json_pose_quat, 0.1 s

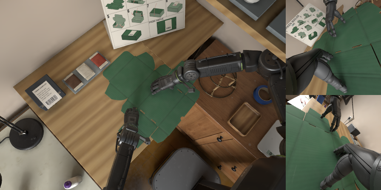R 554 -171 12, 4 2 -100, 53 85 4, 81, tips 11 -13 102, 18 89 104, 3 90 105, -11 90 102, -24 88 86. L 546 39 13, 3 -1 -100, -59 81 -3, 81, tips 14 10 103, 18 -89 104, 3 -90 105, -11 -90 102, -24 -88 86. Base. Camera 442 169 943, 17 -26 -95, -72 -69 6
{"right": {"position": [0.554, -0.171, 0.012], "rotation": [0.014, 0.278, 0.960, 0.015], "gripper": 0.081, "thumb": [0.011, -0.013, 0.102], "index": [0.018, 0.089, 0.104], "middle": [0.003, 0.090, 0.105], "ring": [-0.011, 0.090, 0.102], "little": [-0.024, 0.088, 0.086]}, "left": {"position": [0.546, 0.039, 0.013], "rotation": [0.014, -0.308, 0.951, -0.010], "gripper": 0.081, "thumb": [0.014, 0.010, 0.103], "index": [0.018, -0.089, 0.104], "middle": [0.003, -0.090, 0.105], "ring": [-0.011, -0.090, 0.102], "little": [-0.024, -0.088, 0.086]}, "base": [0.000, 0.000, 0.000]}

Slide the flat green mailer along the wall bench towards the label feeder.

{"right": {"position": [0.552, -0.127, 0.011], "rotation": [0.014, 0.286, 0.958, 0.015], "gripper": 0.074, "thumb": [0.014, -0.008, 0.104]}, "left": {"position": [0.550, 0.084, 0.011], "rotation": [0.013, -0.296, 0.955, -0.012], "thumb": [0.013, 0.010, 0.103]}}
